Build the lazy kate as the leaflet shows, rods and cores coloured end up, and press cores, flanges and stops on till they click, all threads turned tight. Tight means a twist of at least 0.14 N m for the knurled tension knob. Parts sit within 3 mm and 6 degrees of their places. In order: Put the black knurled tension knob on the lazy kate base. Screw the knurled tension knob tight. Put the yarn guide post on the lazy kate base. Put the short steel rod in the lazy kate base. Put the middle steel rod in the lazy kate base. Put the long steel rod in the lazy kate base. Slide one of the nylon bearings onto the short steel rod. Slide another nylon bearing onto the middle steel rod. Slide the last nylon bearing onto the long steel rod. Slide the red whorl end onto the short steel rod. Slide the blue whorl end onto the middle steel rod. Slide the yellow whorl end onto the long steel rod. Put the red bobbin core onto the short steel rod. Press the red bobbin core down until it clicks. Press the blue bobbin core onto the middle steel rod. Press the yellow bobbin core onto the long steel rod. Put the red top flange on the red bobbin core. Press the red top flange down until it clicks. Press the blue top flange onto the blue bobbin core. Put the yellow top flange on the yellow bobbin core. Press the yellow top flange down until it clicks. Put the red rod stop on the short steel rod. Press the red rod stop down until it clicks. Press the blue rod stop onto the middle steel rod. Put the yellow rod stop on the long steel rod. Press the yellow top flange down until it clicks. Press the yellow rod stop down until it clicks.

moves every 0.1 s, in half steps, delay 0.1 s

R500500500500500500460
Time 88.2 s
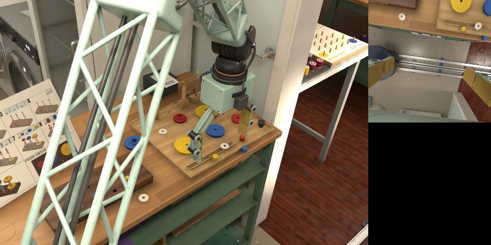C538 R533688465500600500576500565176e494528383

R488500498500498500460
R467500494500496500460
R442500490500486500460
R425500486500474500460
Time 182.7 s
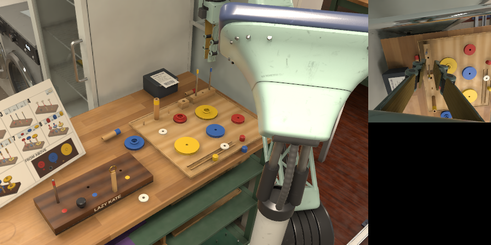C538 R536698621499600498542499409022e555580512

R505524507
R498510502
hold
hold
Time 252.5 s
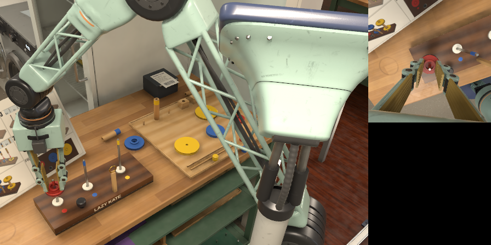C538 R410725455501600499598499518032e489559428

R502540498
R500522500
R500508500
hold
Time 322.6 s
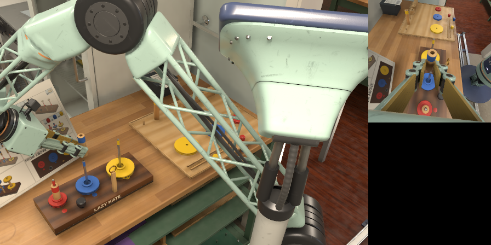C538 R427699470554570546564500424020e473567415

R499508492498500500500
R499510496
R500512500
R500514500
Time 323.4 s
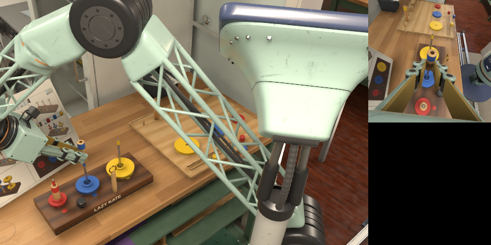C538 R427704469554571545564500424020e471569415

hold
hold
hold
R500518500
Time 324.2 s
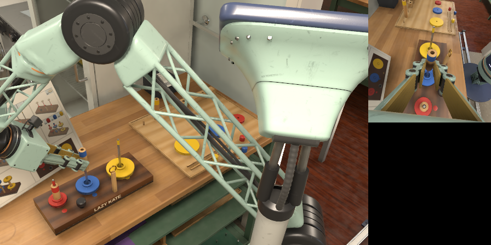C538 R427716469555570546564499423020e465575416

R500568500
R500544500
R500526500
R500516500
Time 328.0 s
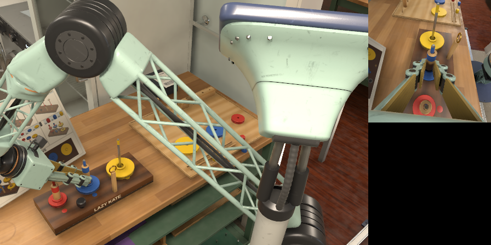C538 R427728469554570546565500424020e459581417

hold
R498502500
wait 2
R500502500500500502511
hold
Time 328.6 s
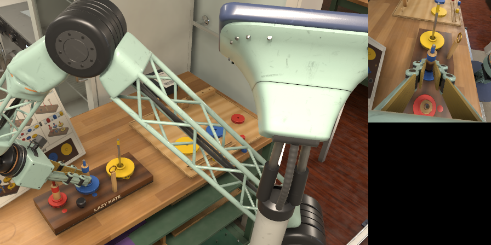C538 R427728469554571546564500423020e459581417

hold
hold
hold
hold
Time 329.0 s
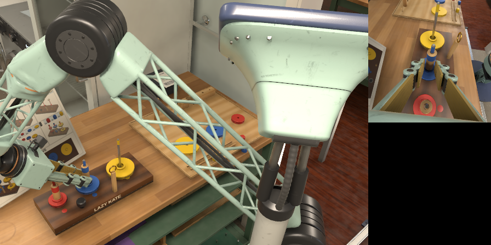C538 R427728469554571546564500424032e459580417

hold
hold
R491484493
R484468486
R479450483
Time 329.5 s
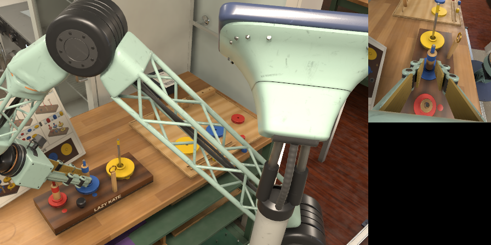C538 R425725468554571546564500424031e460579416

R482440485
R489418492498500500500
R501402504496498501504
R517398530493498505500
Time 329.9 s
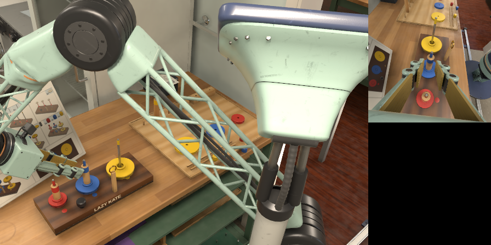C538 R423709466553572545565500424032e468572414

R529412556487498508500
R542436581485496510500
R550458594484496513500
R553474599486494512500
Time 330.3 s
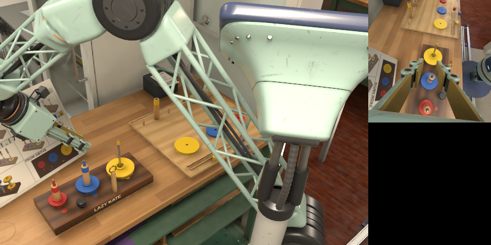C538 R431695481546580538567497426035e485560422

R556484603486494512500
R553492601486494512500
R556498603486494512500
R553502601486494514500
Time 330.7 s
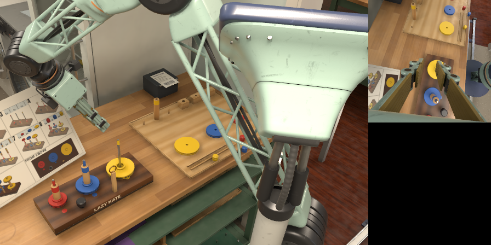C538 R442693502537588529570494429035e500554434

R554506603486492514500
R554510603488492516500
R554512603488492516500
R555510601488492516500
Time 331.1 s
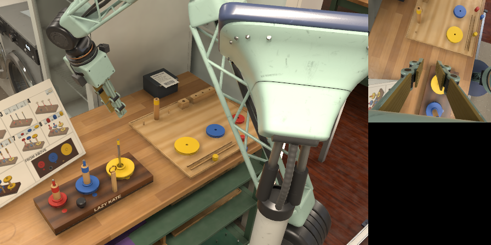C538 R453695523526594521574494433035e511552445

R554510603488492514500
R554512603488494514500
R553512601488494516500
R553516601490494516500
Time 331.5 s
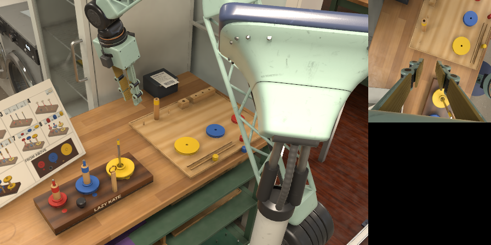C538 R464697544515598511578495437035e519554459

R553520601490492516500
R551528600490492514500
R553536597490494514500
R545546588494496511500
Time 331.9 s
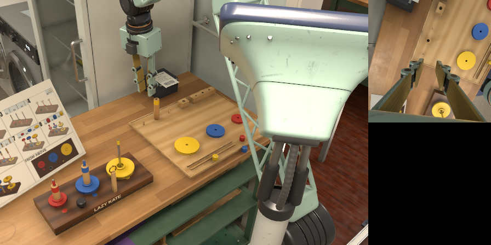C538 R475702564504600502581498442035e526560475

R540558577497496508500
R525558549501498504500
R513546522502500502500
R503524504
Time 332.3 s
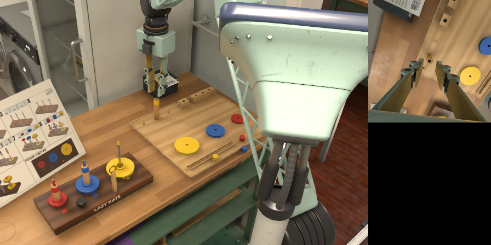C538 R481713576500600498582499443035e528567488

hold
R498500498
hold
R498504500
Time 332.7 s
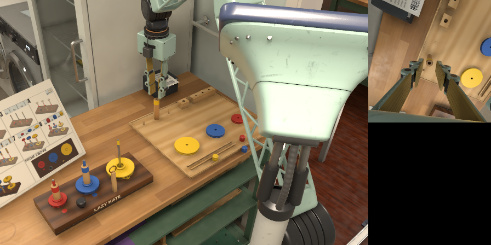C538 R481714576500600500582500443035e527567487

R498516500
R498532500
R500556498
R500570498
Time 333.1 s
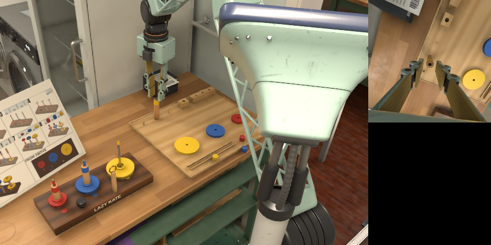C538 R481720576500600500582500443035e526569490

R500578500
R500570500
R500554500
R500534500
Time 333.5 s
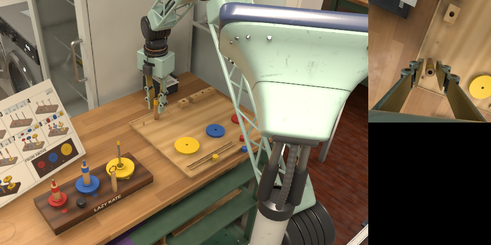C538 R481735576500600499582499443035e523575495

R500516500
hold
hold
hold
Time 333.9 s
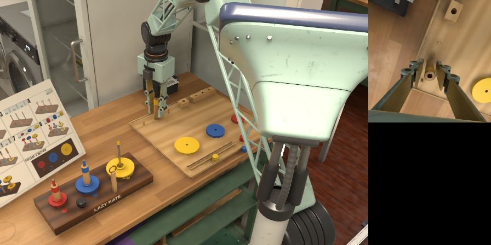C538 R481737576500600500582500443035e522575496

R500500500500500500464
hold
hold
hold
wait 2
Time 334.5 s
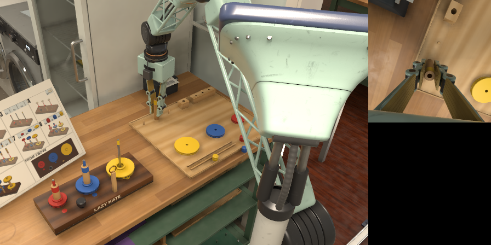C538 R481737576500600500582500443020e522575496

hold
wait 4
R500498502
hold
hold
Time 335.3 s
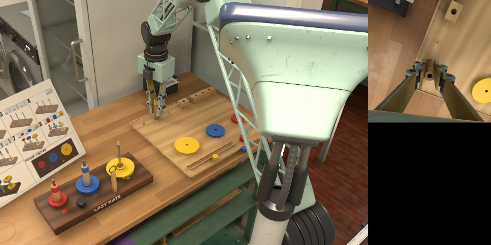C538 R481736576500600500582500443020e522575496

hold
R500482500
R499462496
R495446482
R489446467
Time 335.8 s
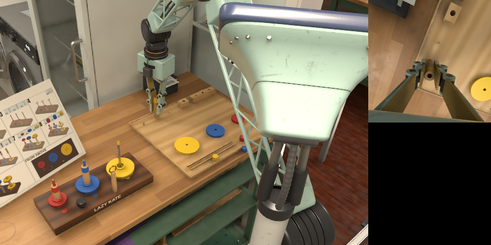C538 R481731575500600500582500443020e524572493

R481444440
R475446415
R471450401
R471452399
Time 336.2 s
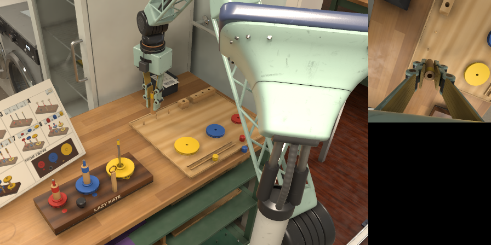C538 R477720562500600502582501443020e524562478

R469454401
R469454401
R469454401
R471454399
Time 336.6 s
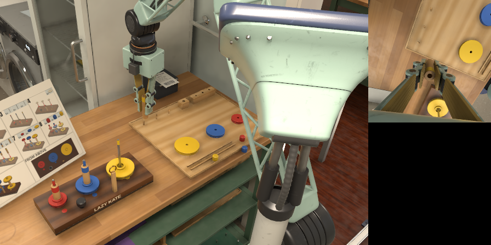C538 R470711542500600502582501443020e526553462

R471454399
R469454399
R469454401
R469454401
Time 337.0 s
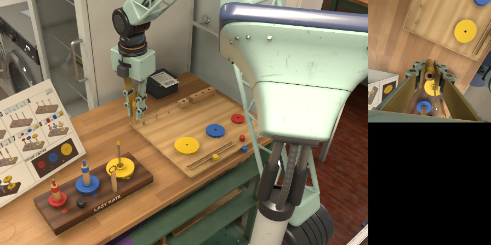C538 R464701521500600502582501443020e528546447

R470454403
R472458409
R480468430
R485478454
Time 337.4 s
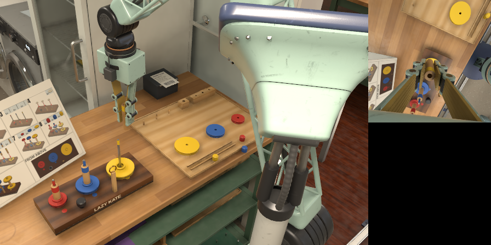C538 R459692502500600502582501443020e532541434

R491490477
hold
hold
hold
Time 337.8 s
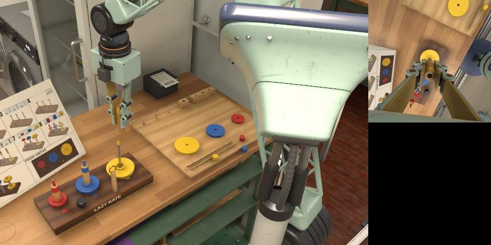C538 R457690497500600500582500443020e532541433

R497502496
R495504491
R491506481
R488506475
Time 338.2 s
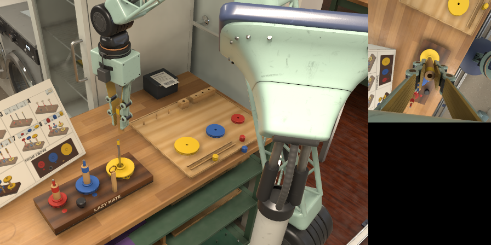C538 R456691496500600500582500443020e532541433

R489504477
R492506485
R497510492
R500514498
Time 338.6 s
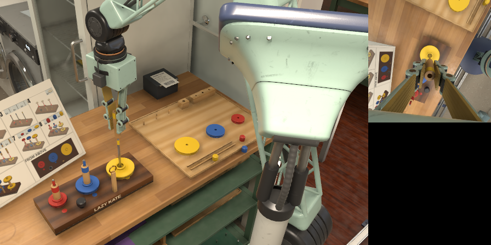C538 R454692492500600500582500443020e531541432

R500514500
R500512500
R500508500
hold
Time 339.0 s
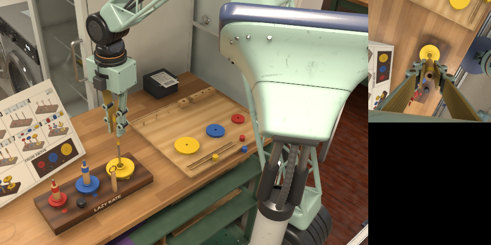C538 R454695492500600500582500443020e530541433

hold
hold
R500516500
R500536500
R500562500
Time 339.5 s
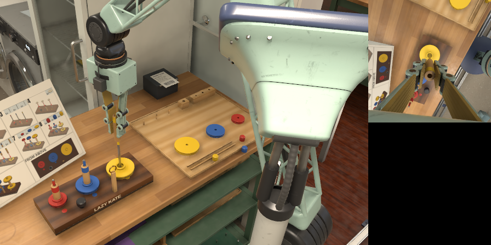C538 R454697492500600500582500443020e528542434

R500576498
R500586498
R502586498
R500570500
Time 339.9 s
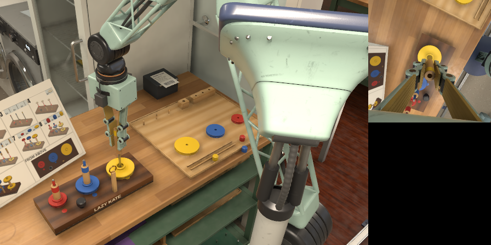C538 R454713492501600499582499443020e519547441

R500550500
R500530500
R500520500
R500514498
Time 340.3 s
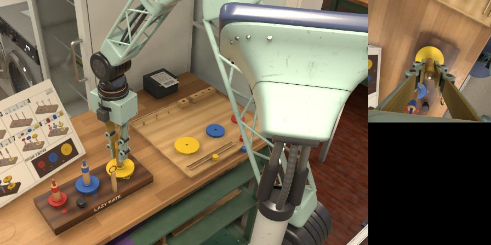C538 R454723492500600500582500443020e515550444

R502510498
R502510500
hold
R500510500
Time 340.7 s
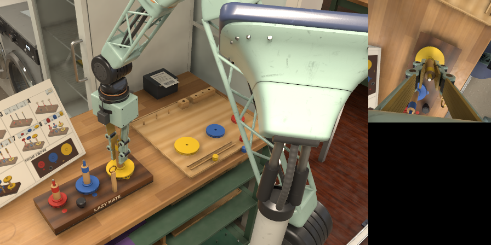C538 R454724492499600500582501443020e515549444

hold
hold
R500506500
R500502500
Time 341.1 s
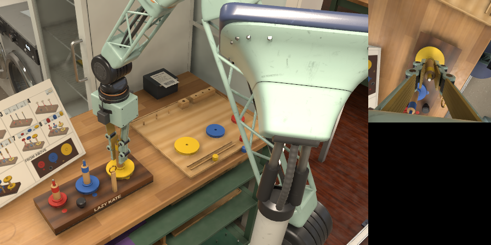C538 R454723492500600500582501443020e515550444

R498502502
R495502505
R494502501
R495502495
